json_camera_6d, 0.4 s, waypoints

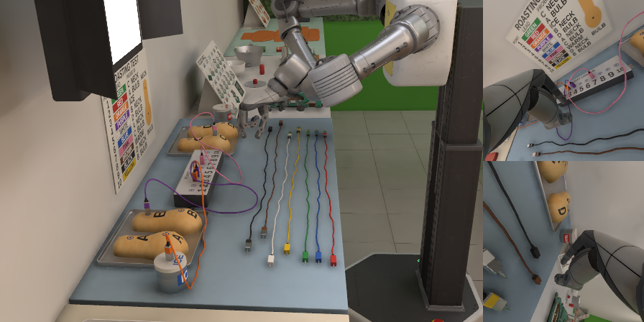R 129 -199 2182, 12 32 94, -99 -1 13, 13, tips 15 30 134, 16 71 135, 7 47 80, -11 44 71. L 28 -82 1717, -7 95 30, 99 2 17, 12, tips 15 -30 134, 16 -71 136, 7 -47 80, -11 -44 71. Base. Camera 801, -5 -91 -41
{"right": {"position": [0.129, -0.199, 2.182], "rotation": [-0.048, 0.949, -0.312, -0.991, -0.007, 0.131], "gripper": 0.013, "thumb": [0.015, 0.030, 0.134], "index": [0.016, 0.071, 0.135], "middle": [0.007, 0.047, 0.080], "ring": [-0.011, 0.044, 0.071]}, "left": {"position": [0.028, -0.082, 1.717], "rotation": [-0.152, -0.304, 0.940, 0.986, 0.022, 0.166], "gripper": 0.012, "thumb": [0.015, -0.030, 0.134], "index": [0.016, -0.071, 0.136], "middle": [0.007, -0.047, 0.080], "ring": [-0.011, -0.044, 0.071]}, "base": [0.000, 0.000, 0.000]}

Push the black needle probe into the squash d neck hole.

{"right": {"position": [0.122, -0.189, 2.178], "rotation": [-0.050, 0.958, -0.283, -0.991, -0.011, 0.136], "gripper": 0.012, "thumb": [0.015, 0.030, 0.134], "index": [0.016, 0.071, 0.135], "middle": [0.007, 0.047, 0.080], "ring": [-0.011, 0.044, 0.070]}, "left": {"position": [0.023, -0.037, 1.623], "rotation": [-0.075, -0.076, 0.994, 0.996, 0.044, 0.078], "gripper": 0.012, "thumb": [0.015, -0.030, 0.134], "index": [0.016, -0.071, 0.135], "middle": [0.007, -0.047, 0.080], "ring": [-0.011, -0.044, 0.071]}, "base": [0.000, 0.000, 0.000]}
